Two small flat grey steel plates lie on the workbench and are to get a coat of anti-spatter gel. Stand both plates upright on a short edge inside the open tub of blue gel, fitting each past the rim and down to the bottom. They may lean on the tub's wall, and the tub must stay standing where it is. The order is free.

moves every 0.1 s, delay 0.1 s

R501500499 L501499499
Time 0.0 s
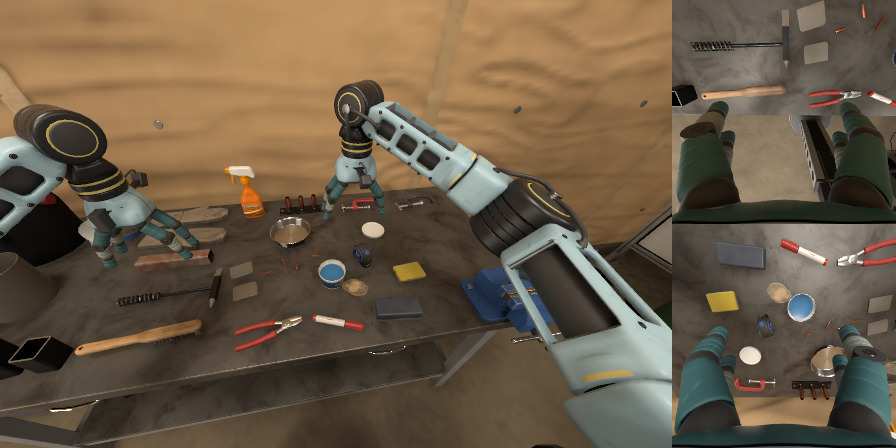C540 R510578357500600500401500484112t519434631i519566631m481566631r481434631e565550310 L411581324500600500599500516112t519566631i519434631m481434631r481566631e384557260

hold
hold
hold
R501499498
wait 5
R501502499 L501502498
R501508499e499509500 L501508498e500510502
R502517499e499517500 L501517499e501517501
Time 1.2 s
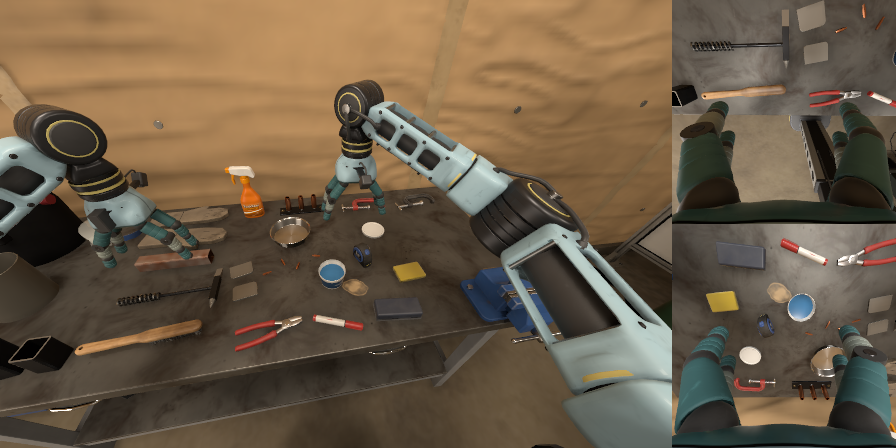C540 R510578357500600500401500484112t519434631i519566631m481566631r481434631e565550310 L411581324500600500599500516112t519566631i519434631m481434631r481566631e384557260

R502526499e500525500 L501526499e500525500
R501529499e500527500 L501528500e500526501
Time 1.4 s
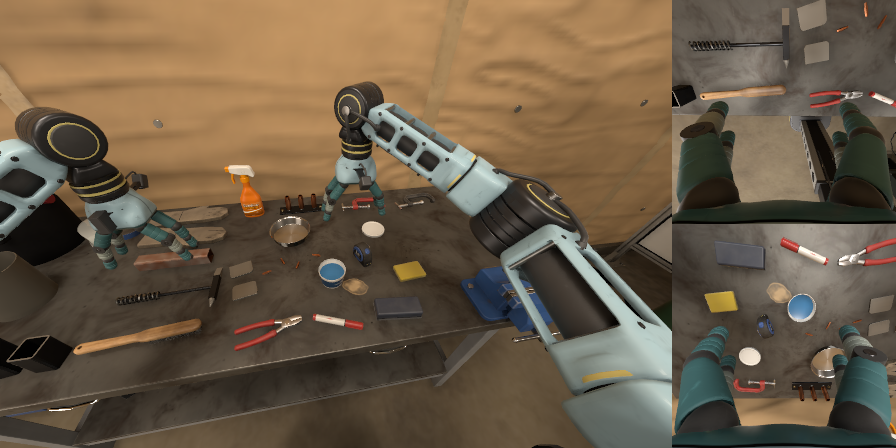C540 R510579357500600500401500484112t519434631i519566631m481566631r481434631e565551310 L411581324500600500599500516112t519566631i519434631m481434631r481566631e384558260

R501529499e499528500 L501528499e501527501
R501525498e499525500 L501525499e501525501
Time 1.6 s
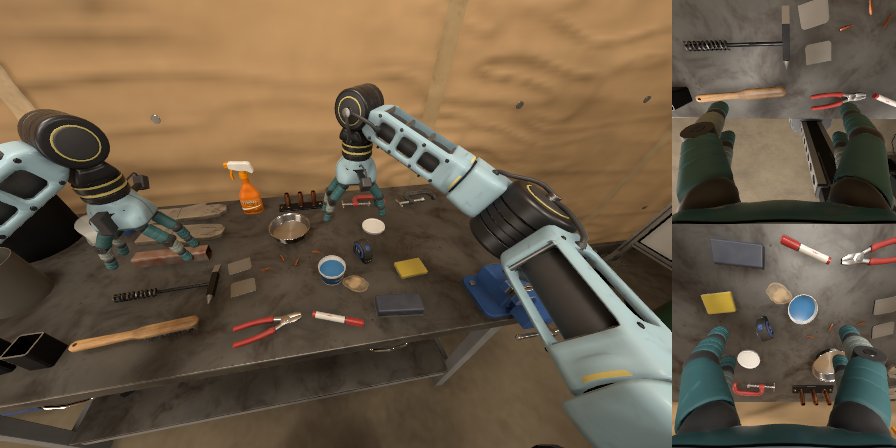C540 R510580357500600500401500484112t519434631i519566631m481566631r481434631e565551310 L411582324500600500599500516112t519566631i519434631m481434631r481566631e384558259

R501521498e498523500 L501522498e501523502
R501524498e498524500 L501524498e501525501
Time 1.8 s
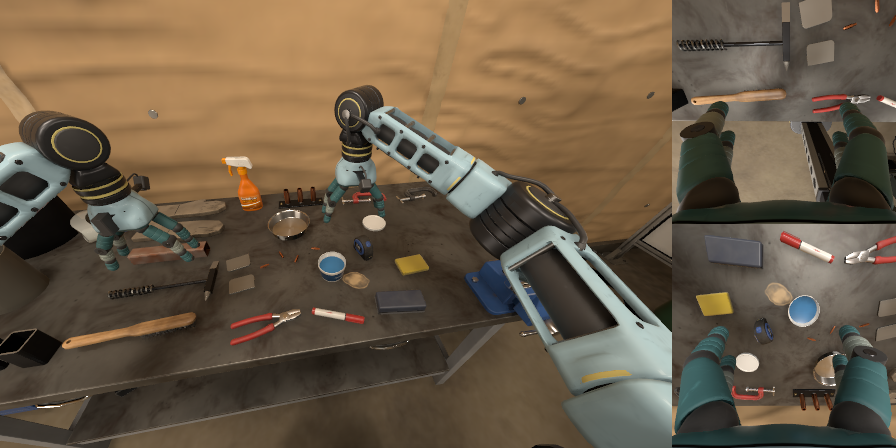C540 R510580357500600500401500484112t519434631i519566631m481566631r481434631e566552310 L411583324500600500599500516112t519566631i519434631m481434631r481566631e384558259

R501524499e498526500 L501524498e501527503
R501521499e497524500 L501520499e502525503
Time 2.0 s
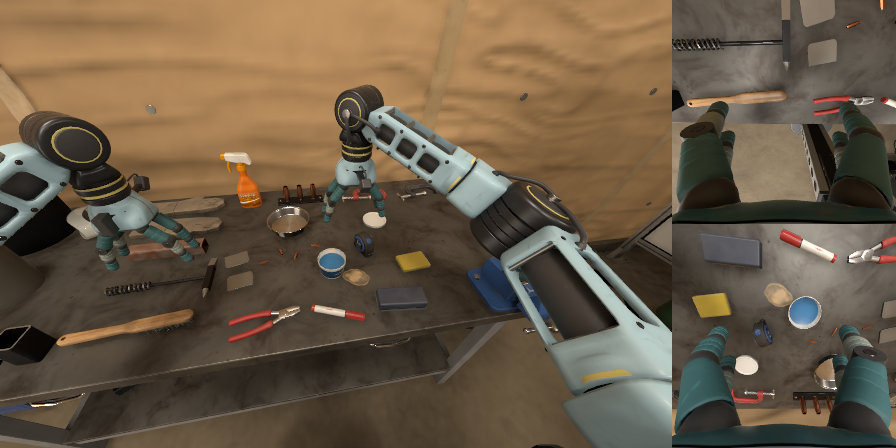C540 R510580357500600500401500484112t519434631i519566631m481566631r481434631e566551310 L411582324500600500599500516112t519566631i519434631m481434631r481566631e383558259

hold
hold
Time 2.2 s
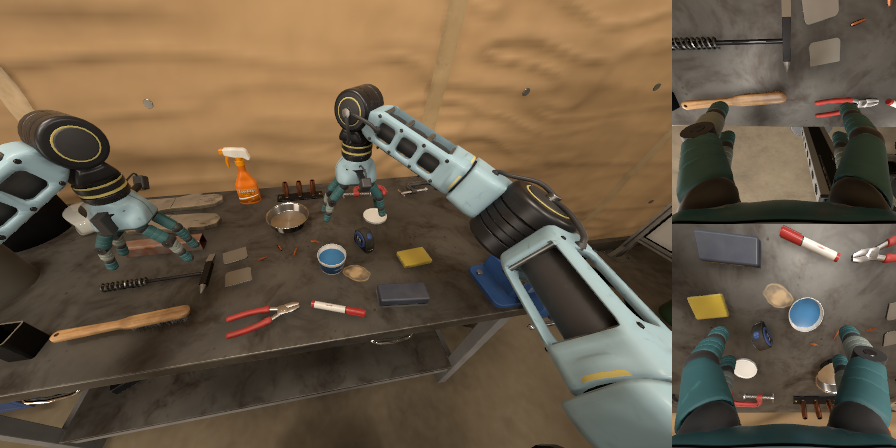C540 R510580357500600500401500484112t519434631i519566631m481566631r481434631e565551310 L411582324500600500599500516112t519566631i519434631m481434631r481566631e384558260

hold
hold
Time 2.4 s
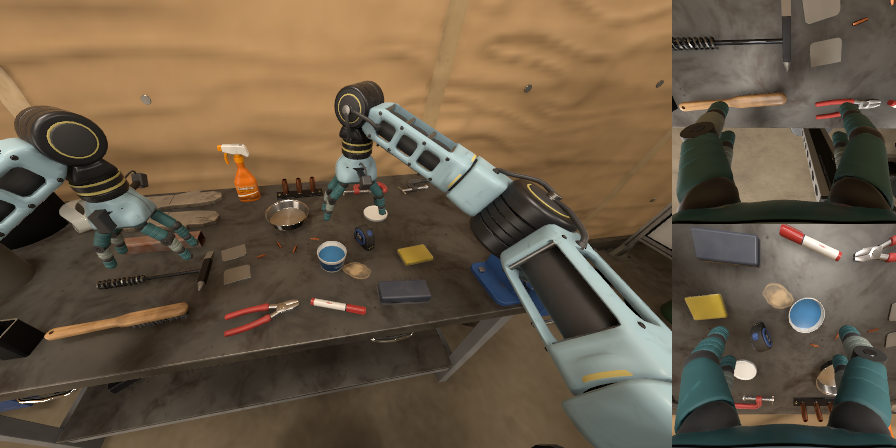C540 R510579357500600500401500484112t519434631i519566631m481566631r481434631e565551310 L411581324500600500599500516112t519566631i519434631m481434631r481566631e384558260

hold
hold
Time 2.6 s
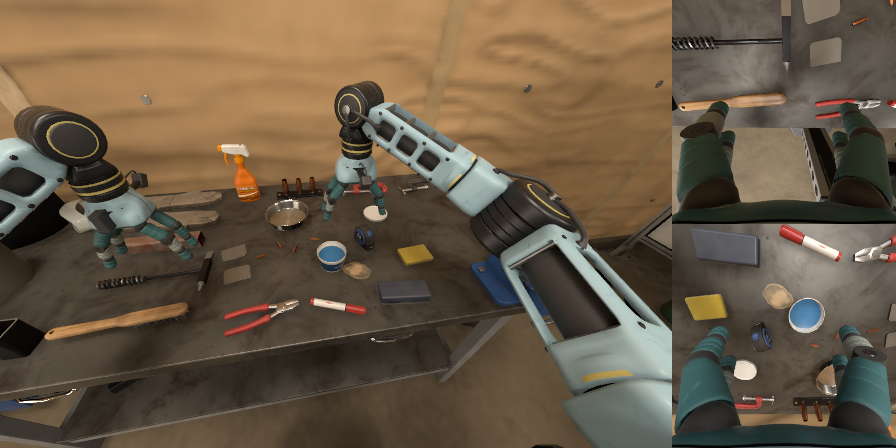C540 R510579357500600500401500484112t519434631i519566631m481566631r481434631e565551310 L411581324500600500599500516112t519566631i519434631m481434631r481566631e384558260

R502500499 L504502501500502500500t500494500i500506500m500506500r500494500
R504500499 L507504504500504500500t500488500i500512500m500512500r500488500e503499505
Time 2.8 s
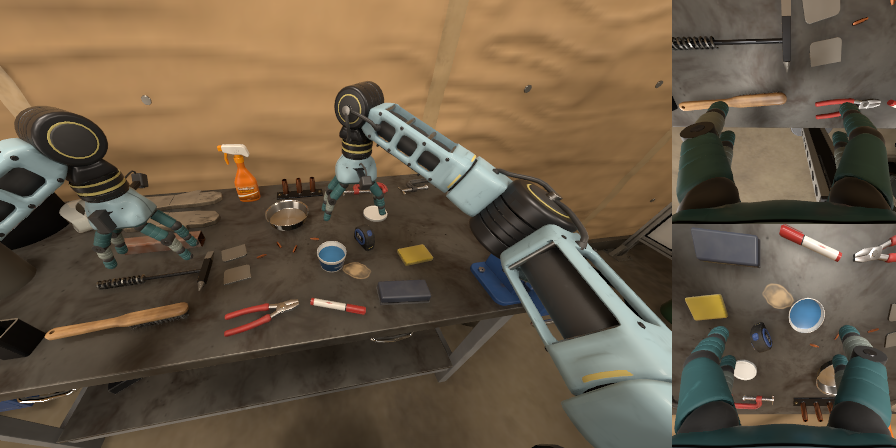C540 R510579357500600500401500484112t519434631i519566631m481566631r481434631e565551310 L411581324500600500599500516112t519566631i519434631m481434631r481566631e384558260

R509500498e507496499 L512507508500509500500t500488500i500512500m500512500r500488500e505495508
R512500498e511493498 L517509511500513500500t500489500i500511500m500511500r500489500e506493510
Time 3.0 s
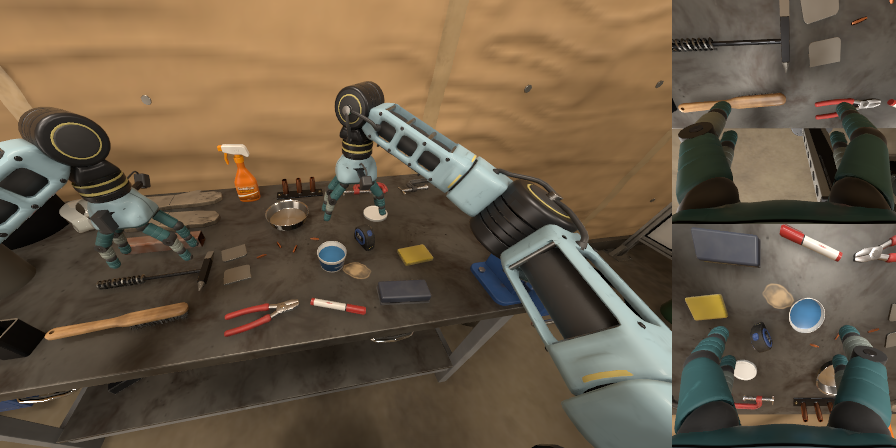C540 R511579357500600500401500484112t519434631i519566631m481566631r481434631e565551310 L412582325500600500599500515105t519560631i519439631m481439631r481561631e384558260

R516499497e515493497 L521511514501518500500t500489500i500511500m500511500r500489500e509492513
R518499497e516494497 L523512515501520500500t500489495i500511497m500511497r500489497e512492513
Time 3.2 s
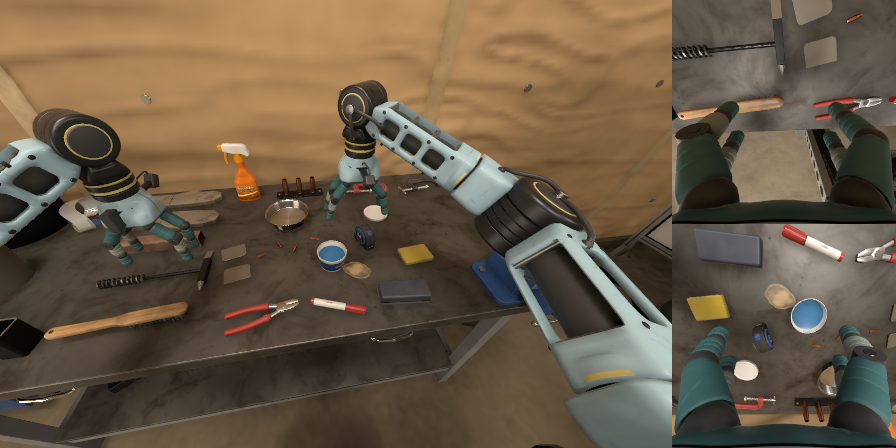C540 R512579357500600500401500484112t519434631i519566631m481566631r481434631e568550310 L414583326500600499600500508091t519553631i519446631m481446631r481554631e385556262

R519499497e516496497 L523512516501522500500t500489490i500511493m500511493r500489493e513492514
R520500498e516496496 L522512516501522500500t500484483i500513486m500513486r500487486e513495516
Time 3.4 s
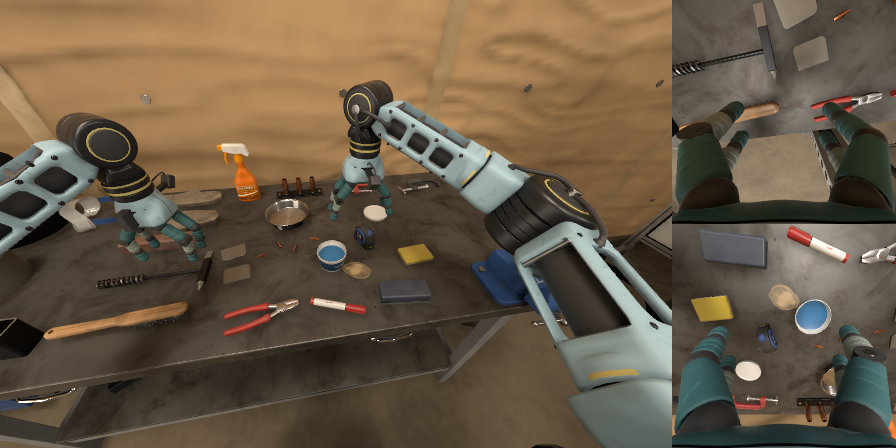C540 R515578356500600500401500484112t519434631i519566631m481566631r481434631e570548309 L418585329500600499600500497077t519546631i519452631m481452631r481548631e386555264

R520500498e515496496 L521512515501523500500t500486485i500516483m500516483r500484483e514499517
R519500498e514495496 L520512514501523500500t500495500i500510498m500510498r500490498e515502515
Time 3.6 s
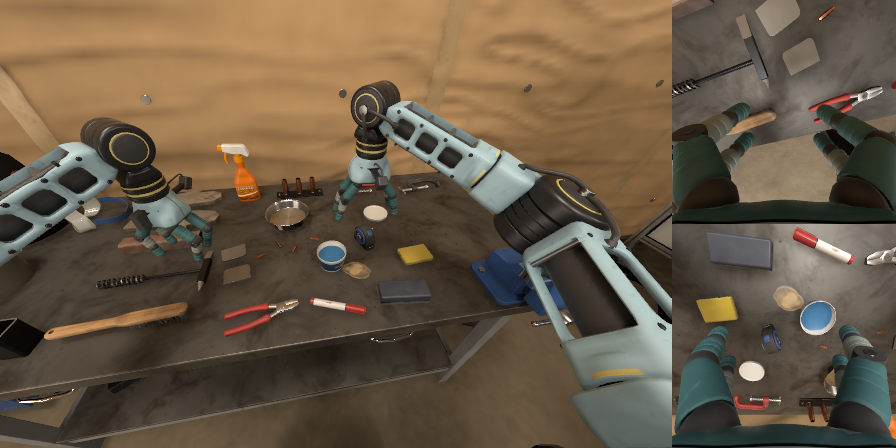C540 R519579356500600500401500484112t519434631i519566631m481566631r481434631e575548308 L422588333500600499598500481056t519534619i519462623m481462623r481538623e389553268

R519499497e515495495 L520512513501523500500t500499498i500503495m500503495r500497495
R519499497e513496496 L519513513501523500500t500498498i500502499m500502499r500498499
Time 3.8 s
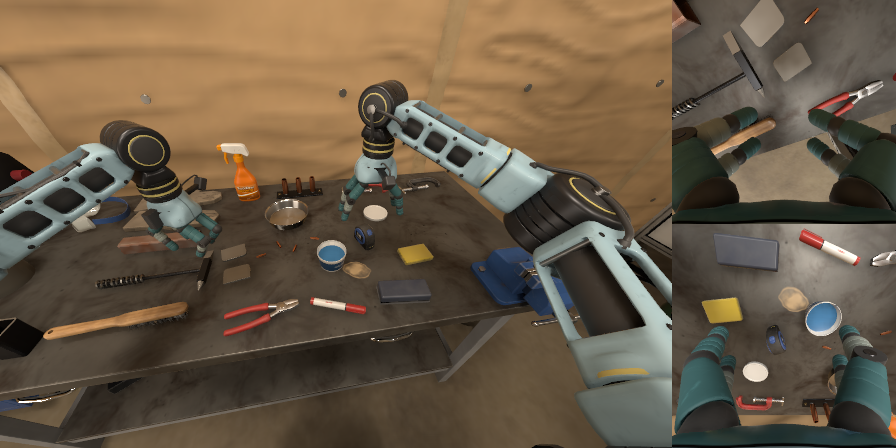C540 R522578356500600500401500484112t519434631i519566631m481566631r481434631e578546307 L425589335500600500595500468046t519531618i519469619m481469619r481531619e392553270

R519499497e514496495 L519513513501523500500t500488491i500514492m500514492r500486492
R519500497e513496495 L518514513500523500500t500499497i500502496m500502496r500498496
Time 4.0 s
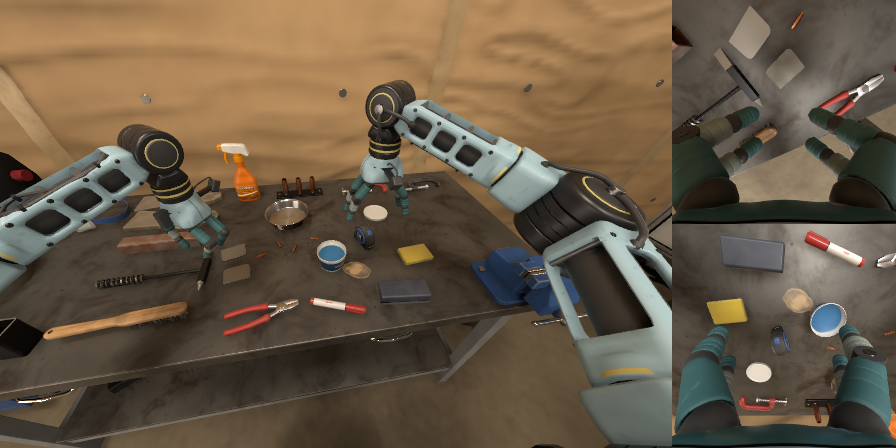C540 R524578356500600500401500484112t519434631i519566631m481566631r481434631e579546307 L428591337500600500591500458045t519530616i519469618m481469618r481531618e393554271

R519500498e513494494 L518515512500523500500t500495497i500509495m500509495r500491495
R519499498e514495493 L517516512501523500500t500504501i500496498m500496498r500504498
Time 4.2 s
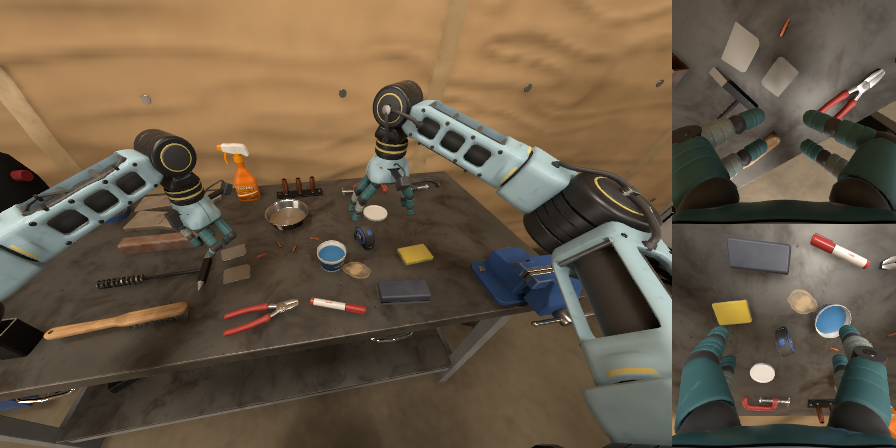C540 R527578355500600500401500484112t519434631i519566631m481566631r481434631e582546306 L430594340500600500585500447031t519524611i519476614m481476614r481524614e395554273

R519499498 L517517511501523500500
R519499497 L516519511501522500500m500495500
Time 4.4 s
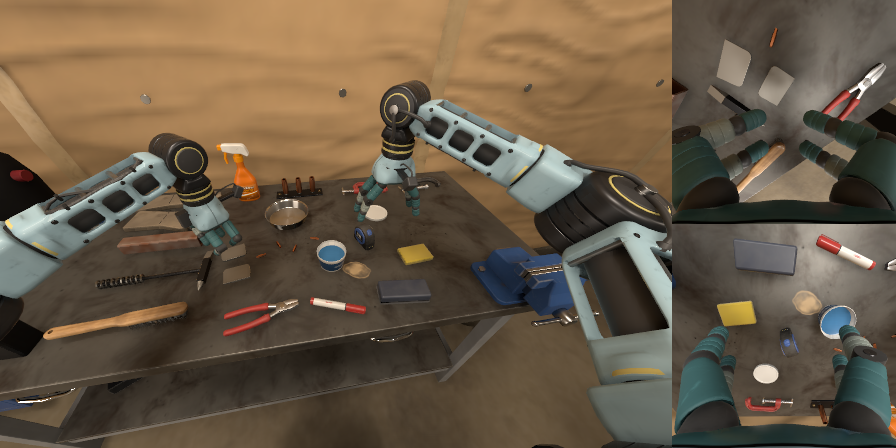C540 R530578355500600500401500484112t519434631i519566631m481566631r481434631e584544304 L433596342500600499577500436032t519525611i519477612m481477612r481523612e397555276

R518500497 L516521511501522500500
R518500497 L515524511501523500500t500501500
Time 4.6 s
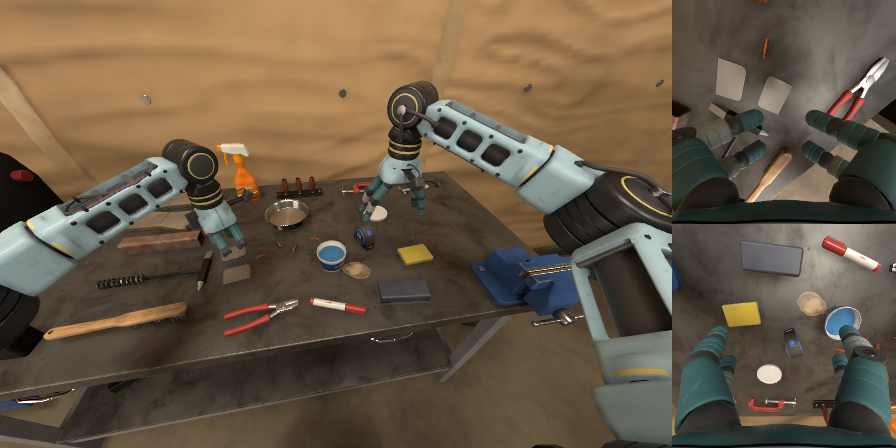C540 R533578355500600500401500484112t519434631i519566631m481566631r481434631e587544303 L436599344500600500567500426038t519527612i519473612m481473612r481527612e400556277

R518500497 L514528509501523500500
R518499497 L512531508500522500500
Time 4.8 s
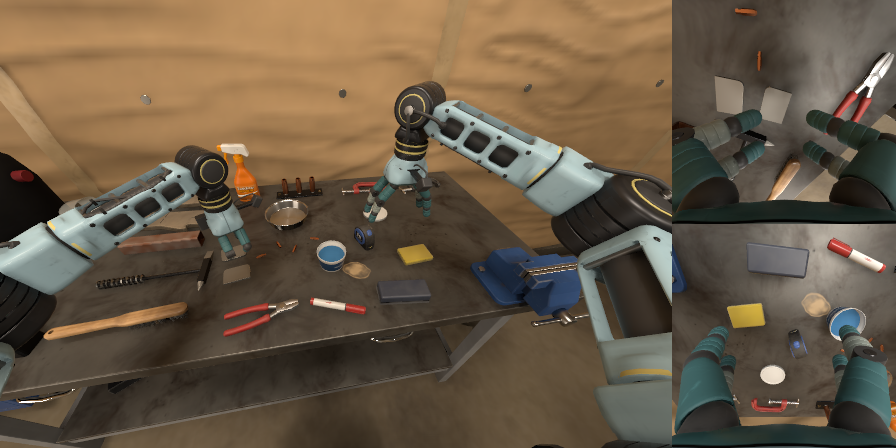C540 R536579355500600500401500484112t519434631i519566631m481566631r481434631e589545302 L439603346500600500557500418039t519528612i519472612m481472612r481528612e402558279

R516499498 L509533506501518500500
R513499498 L507533504500514499500
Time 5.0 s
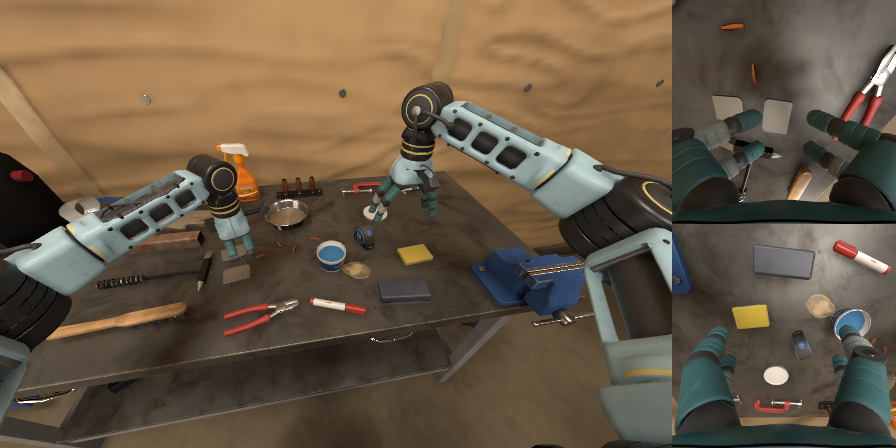C540 R540579355500600500401500484112t519434631i519566631m481566631r481434631e592545301 L441610348500600500543500410040t519528612i519472612m481472612r481528612e405561281

R509499498 L504527502501508499500
R506499498 L502520500
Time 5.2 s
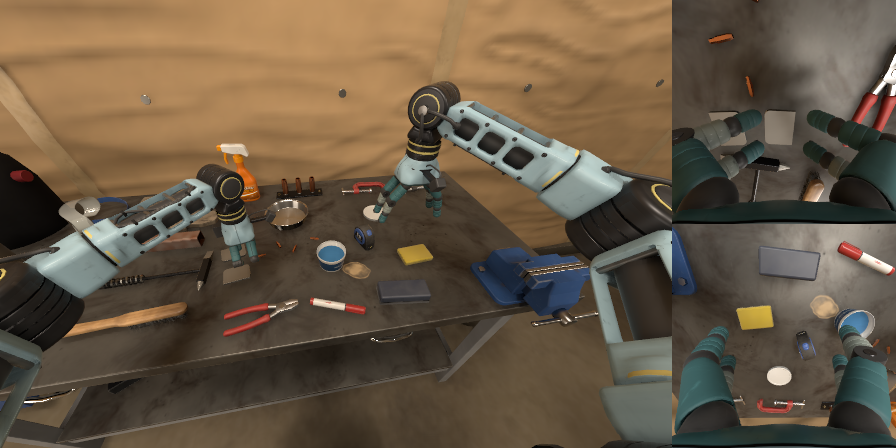C540 R542579355500600500401500484112t519434631i519566631m481566631r481434631e593545300 L442616349500600499536499407040t519528612i519472612m481472612r481528612e406563281

L500511499501501500500
hold
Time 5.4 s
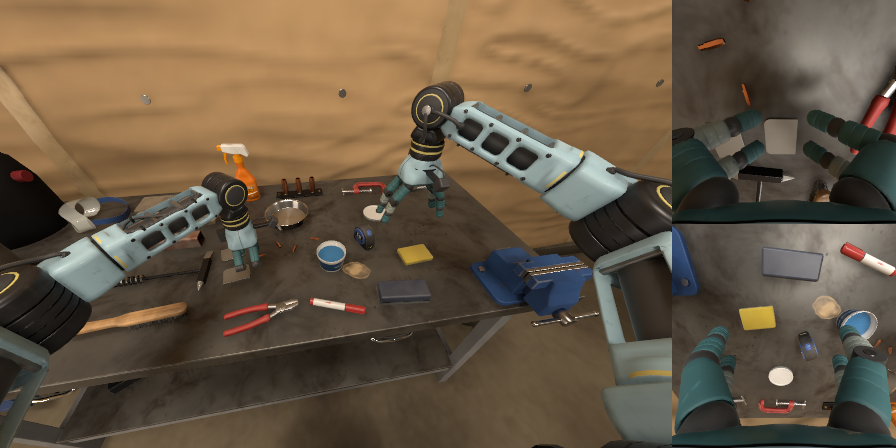C540 R543579354500600500401500484112t519434631i519566631m481566631r481434631e593545300 L443618349500600500534500406040t519528612i519472612m481472612r481528612e406564281

hold
hold
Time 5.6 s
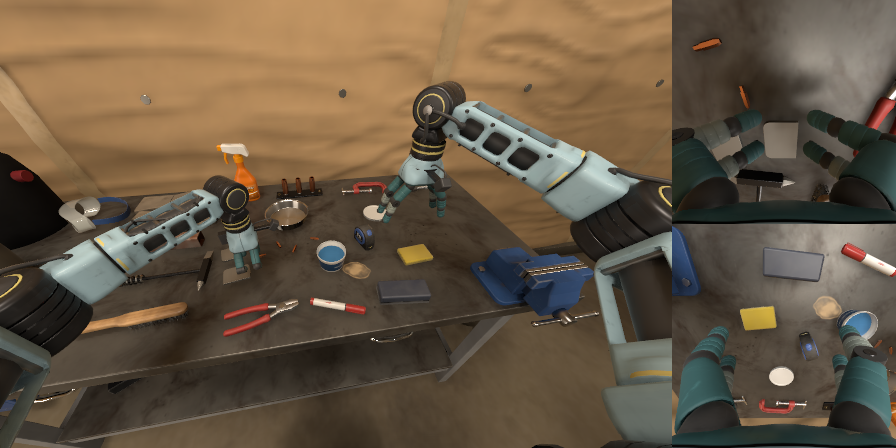C540 R544578354500600500401500484112t519434631i519566631m481566631r481434631e593545300 L443620349500600500534500406040t519528612i519472612m481472612r481528612e406565281

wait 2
R499499498 L500499498
R499499497 L500498497
hold
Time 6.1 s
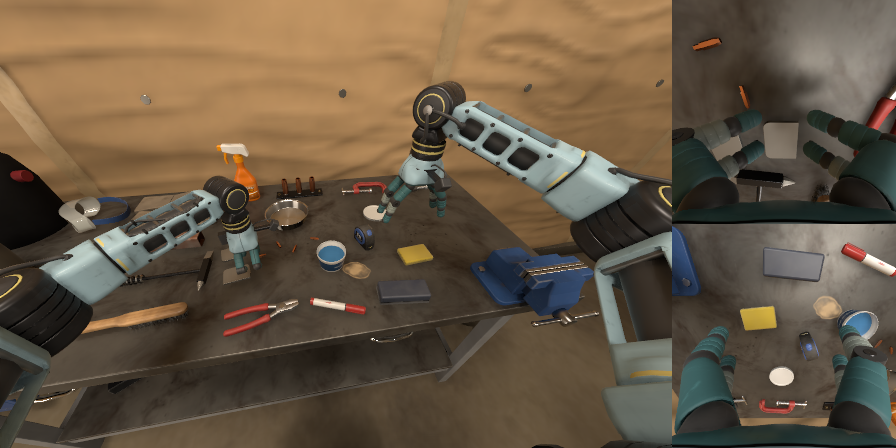C540 R544578354500600500401500484112t519434631i519566631m481566631r481434631e593545300 L443620349500600500534500406040t519528612i519472612m481472612r481528612e406565281

hold
L499499499
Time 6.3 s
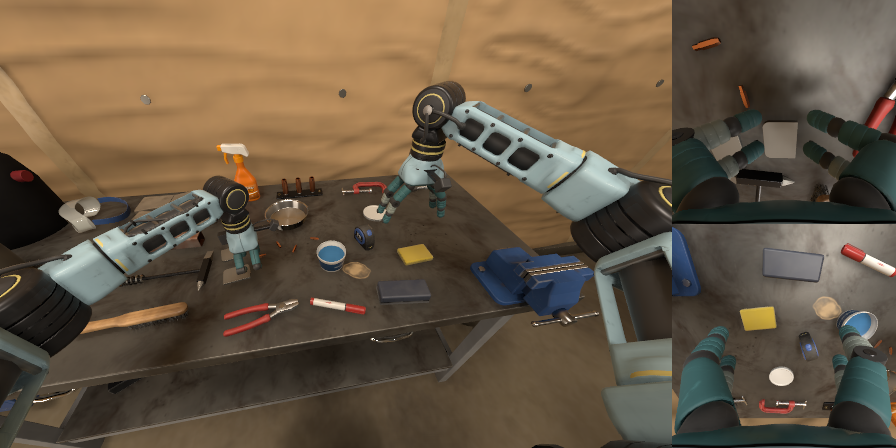C540 R543578354500600500401500484112t519434631i519566631m481566631r481434631e593545300 L443619349500600500534500406040t519528612i519472612m481472612r481528612e406565281

hold
hold
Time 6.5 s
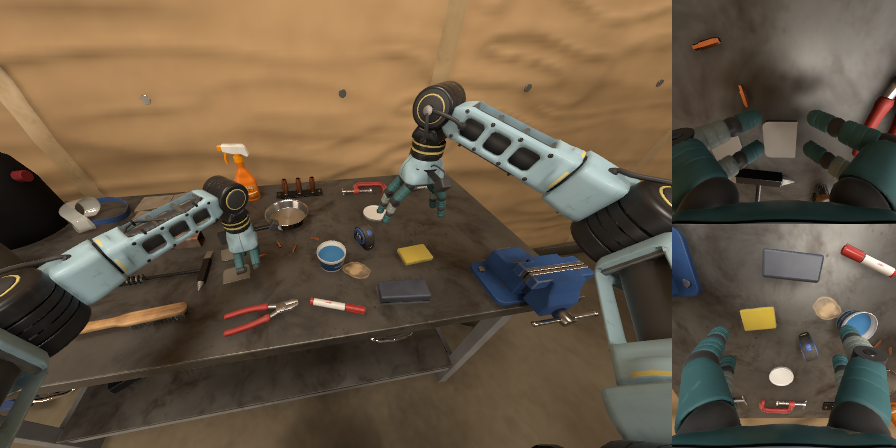C540 R543578354500600500401500484112t519434631i519566631m481566631r481434631e593545300 L442619349500600500534500406040t519528612i519472612m481472612r481528612e406565281

L499501499
L497503499
L495508500
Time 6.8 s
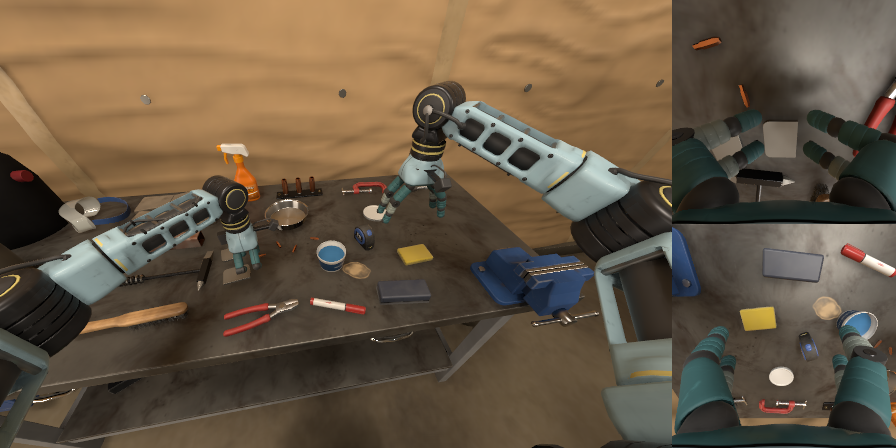C540 R543578354500600500401500484112t519434631i519566631m481566631r481434631e593545300 L442619349500600500534500406040t519528612i519472612m481472612r481528612e406565281

L493512500
L494515500
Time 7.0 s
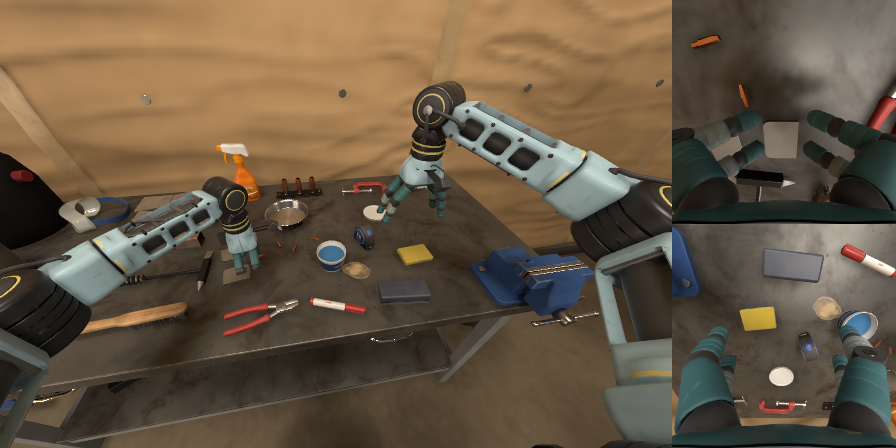C540 R543578354500600500401500484112t519434631i519566631m481566631r481434631e593545300 L442620349500600500534500406040t519528612i519472612m481472612r481528612e406565281

L496517500
L498515499
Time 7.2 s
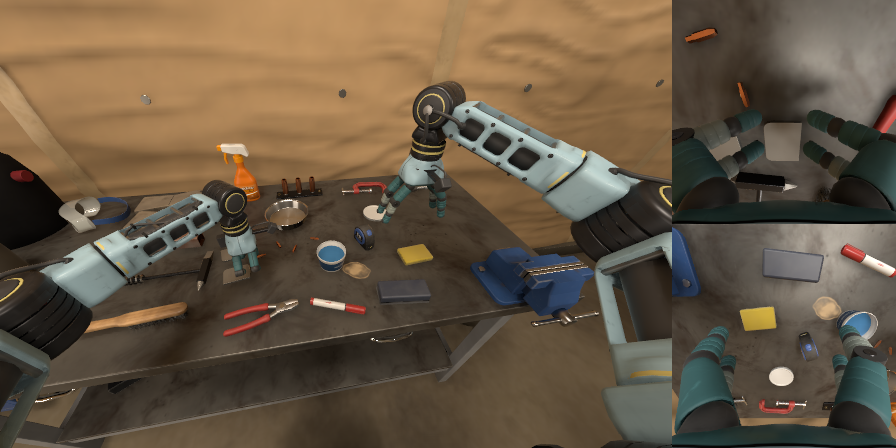C540 R543578354500600500401500484112t519434631i519566631m481566631r481434631e593545300 L441623349500600500534500406040t519528612i519472612m481472612r481528612e406566281

L499512499
L500510499
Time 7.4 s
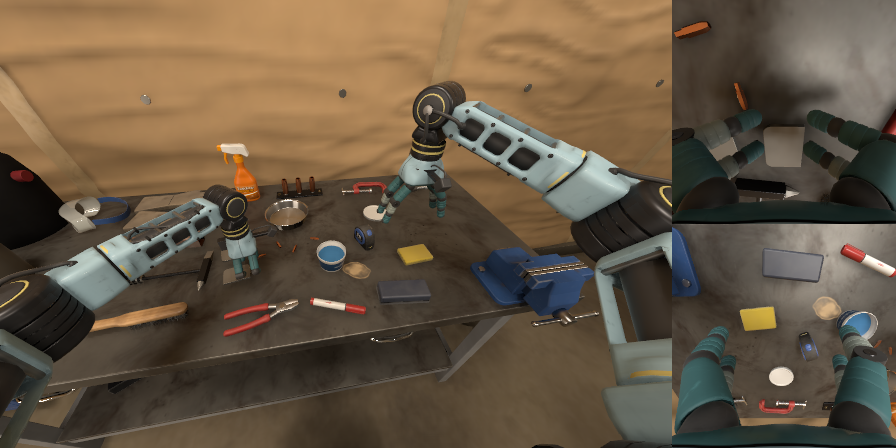C540 R543578354500600500401500484112t519434631i519566631m481566631r481434631e593545300 L440626349500600500534500406040t519528612i519472612m481472612r481528612e406567280

L500509499m500501500
L500507499t500497499i500504499m500504499r500496499
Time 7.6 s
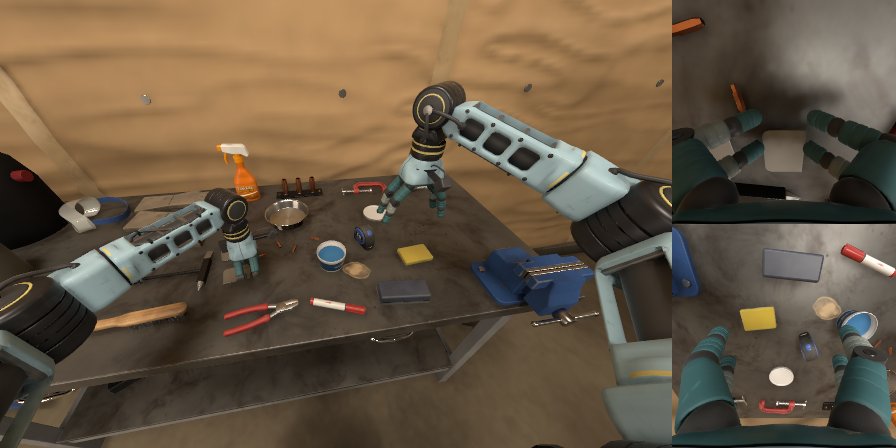C540 R543578354500600500401500484112t519434631i519566631m481566631r481434631e593545300 L440627349500600500534500406040t519528612i519472612m481472612r481528612e406568280

L500505499t500499500i500501500m500501500r500499500
Lt500497499i500505498m500505498r500495498
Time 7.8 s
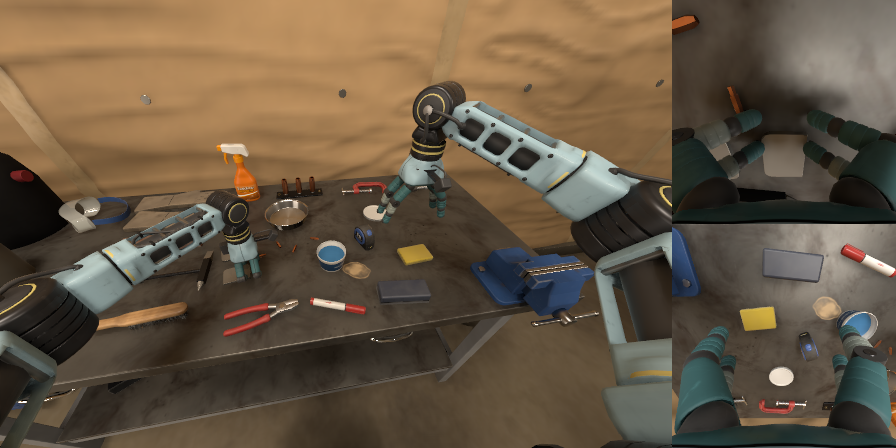C540 R543578354500600500401500484112t519434631i519566631m481566631r481434631e593545300 L440629350500600500534500406039t519528612i519473612m481473612r481528612e406569280

Lt500495497i500508496m500509496r500491496
Lt500494496i500509495m500510495r500490495
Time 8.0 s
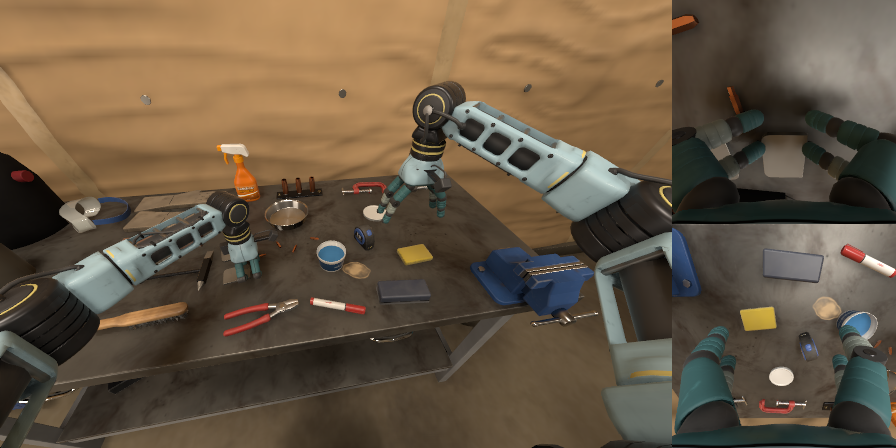C540 R543578354500600500401500484112t519434631i519566631m481566631r481434631e593545300 L440629350500600500534500406036t519526612i519474612m481473612r481526611e406569281

Lt500499498i500500498m500499500r500501500
Lt500501500i500497500m500503498r500497498
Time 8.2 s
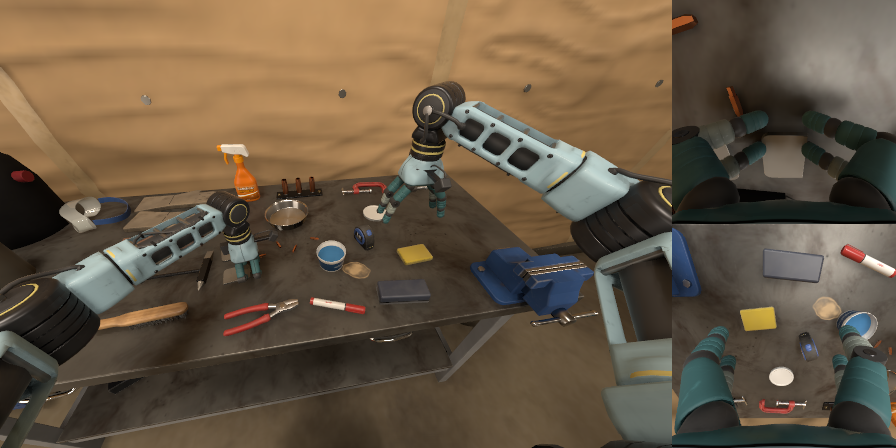C540 R543578354500600500401500484112t519434631i519566631m481566631r481434631e593545300 L440629350500600500534500406025t519522609i519481608m481474611r481526611e406569281

Lr500496498
L499502498m500504498
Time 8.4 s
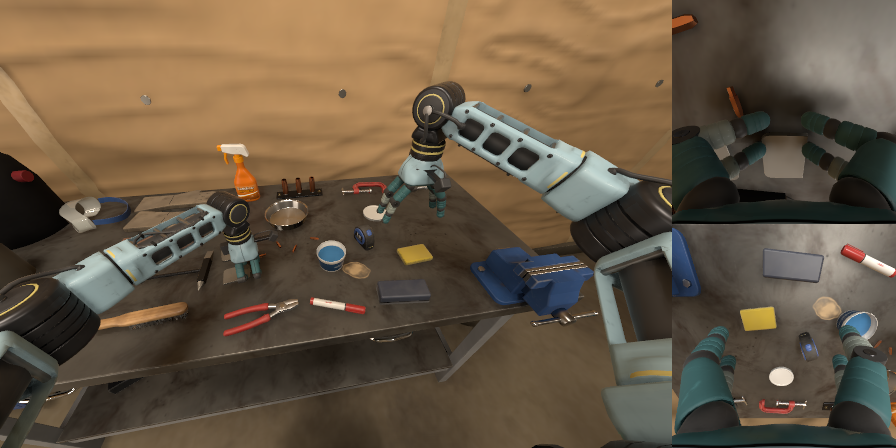C540 R543578354500600500401500484112t519434631i519566631m481566631r481434631e593545300 L440629350500600500534500406028t519523609i519479608m481474611r481526610e407569281

Lm500505498r500495498
Lm500506497
Lr500494497
L500502499m500507497
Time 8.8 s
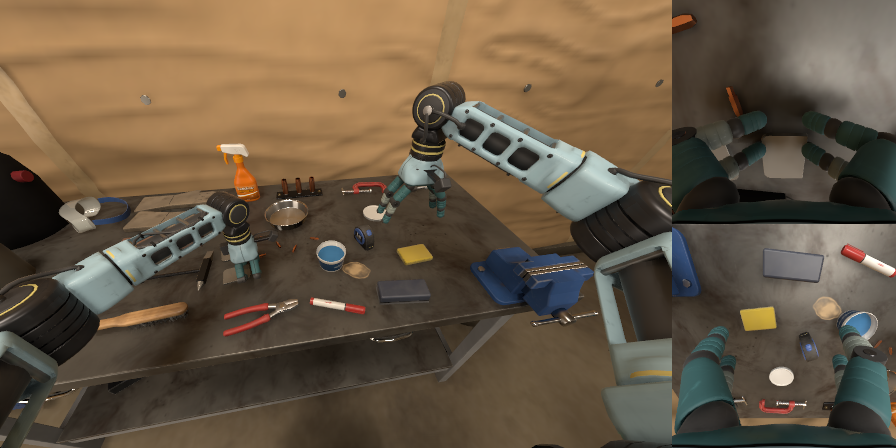C540 R543578354500600500401500484112t519434631i519566631m481566631r481434631e593545300 L440629350500600500534500406030t519523609i519477609m481474610r481526610e406569281

Lm500507496r500493496
Lm500508496
L499501499500500498500r500492496
L499498499501500496500m500509495
L499494498503500491500r500491495
